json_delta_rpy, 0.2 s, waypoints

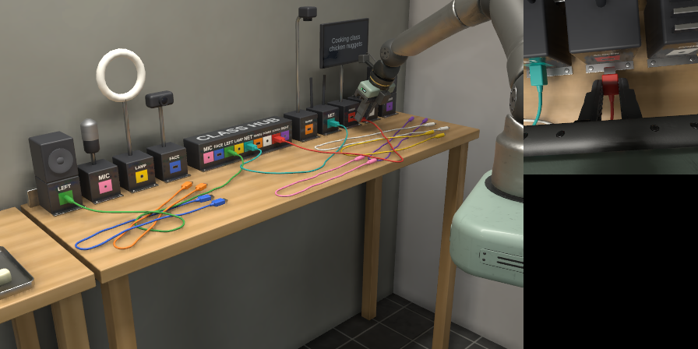R 579 -502 40, 45 -14 -88, -31 -95 -1, 19. Camera -73 1084 497, 50 -79 -35, -85 -53 -3

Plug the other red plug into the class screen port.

{"arm": {"position": {"x": 7.1, "y": -1.4, "z": 0.0}, "rotation": {"roll": -0.4, "pitch": 0.4, "yaw": 0.5}, "grip": 0.00}}
